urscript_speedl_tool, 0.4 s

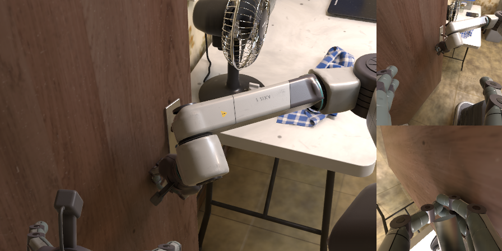R -81 813 763, -34 78 53, -69 -59 43, 0, tips 0 -3 143, 12 4 145, -12 4 145. L -112 469 350, 7 61 79, 99 3 -11, 126, tips 0 75 145, 12 -74 147, -12 -74 147. Camera 1722, -3 65 76, 100 4 0

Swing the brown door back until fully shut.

speedl(in_tool([0.008, -0.109, -0.087, 0.04, -0.10, 0.16]), a=5) # right
rq_move(255) # right
set_thumb([0.000, -0.039, 0.019]) # right
set_index([0.000, 0.030, 0.015]) # right
set_middle([0.000, 0.031, 0.013]) # right
speedl(in_tool([0.000, 0.000, 0.000, 0.00, 0.00, 0.00]), a=5) # left
rq_move(0) # left
set_thumb([0.000, 0.000, 0.000]) # left
set_index([0.000, 0.000, 0.000]) # left
set_middle([0.000, 0.000, 0.000]) # left
